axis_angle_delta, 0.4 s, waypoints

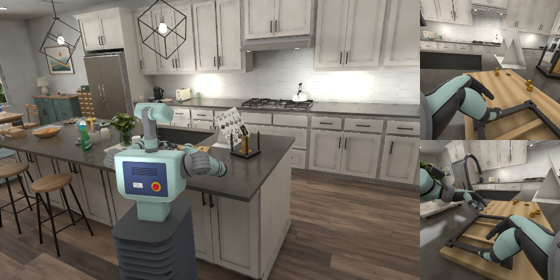R 569 112 72, 1 77 -64, 100 -1 0, 12, tips 13 22 104, 13 56 105, 5 37 62. L 715 189 84, -1 -77 -64, -100 1 0, 12, tips 13 -22 105, 13 -57 105, 5 -36 63. Base. Camera -1109 -623 786, 92 25 -31, 25 -97 -6

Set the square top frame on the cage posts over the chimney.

right position: -0.1 0.3 -0.2; rotation: 0.18 -0.56 -0.81 0.2; gripper: 1.2; thumb: 0.0 0.0 0.0; index: 0.0 0.0 0.0; middle: 0.0 0.0 0.0
left position: -0.1 -1.1 -1.6; rotation: -0.74 0.64 -0.21 0.1; gripper: 1.2; thumb: 0.0 0.0 0.0; index: 0.0 0.0 0.0; middle: 0.0 0.0 0.0
base: 0.0 0.0 0.0
